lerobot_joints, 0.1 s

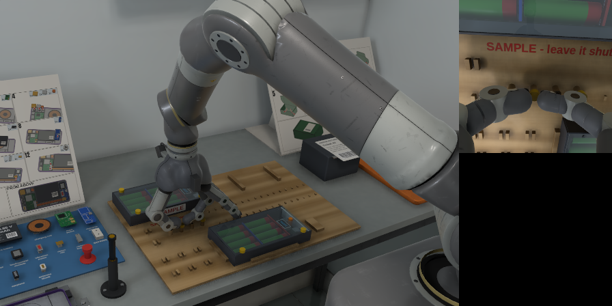R joints -49 53 -42 99 30 55 59, 602 163 27, 0 -3 -100, 4 -100 3, 5, tips 0 -16 158, 30 121 160, 0 12 160, -30 119 162. Torso joints 757. Camera -261 594 720, 75 -47 -47, -49 -87 7
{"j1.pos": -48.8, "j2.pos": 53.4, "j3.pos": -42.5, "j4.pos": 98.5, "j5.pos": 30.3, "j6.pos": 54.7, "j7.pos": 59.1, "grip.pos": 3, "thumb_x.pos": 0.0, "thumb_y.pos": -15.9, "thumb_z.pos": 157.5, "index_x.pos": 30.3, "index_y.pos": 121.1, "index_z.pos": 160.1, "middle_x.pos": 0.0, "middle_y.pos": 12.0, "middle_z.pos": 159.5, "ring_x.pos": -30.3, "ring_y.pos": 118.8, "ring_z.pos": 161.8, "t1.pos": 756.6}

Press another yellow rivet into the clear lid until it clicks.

{"j1.pos": -48.8, "j2.pos": 53.5, "j3.pos": -42.4, "j4.pos": 98.6, "j5.pos": 30.3, "j6.pos": 54.7, "j7.pos": 59.1, "grip.pos": 0, "thumb_x.pos": 0.0, "thumb_y.pos": -12.8, "thumb_z.pos": 156.0, "index_x.pos": 30.3, "index_y.pos": 113.6, "index_z.pos": 165.9, "middle_x.pos": 0.0, "middle_y.pos": 6.5, "middle_z.pos": 157.0, "ring_x.pos": -30.3, "ring_y.pos": 110.8, "ring_z.pos": 167.8, "t1.pos": 756.6}
